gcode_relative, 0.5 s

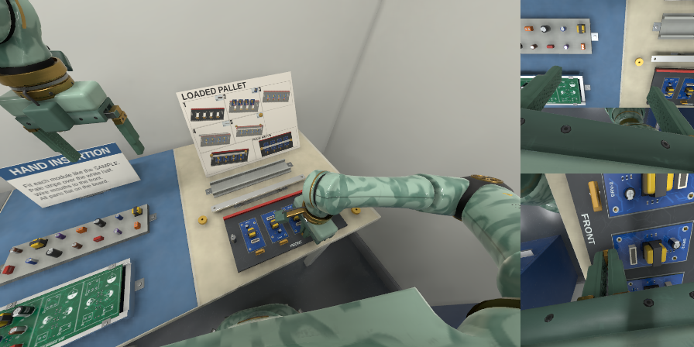R 318 -174 33, 0 0 -100, 97 25 0, 5. L 456 243 288, 0 0 -100, 0 -100 0, 110. Base. Head -10 50. Camera 152 -13 522, 63 -11 -77, -17 -98 0

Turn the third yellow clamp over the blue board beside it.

T1 G91 G1 X-0.4 Y-0.2 Z0.0 A0.0 B0.1 C52.0 S0.0
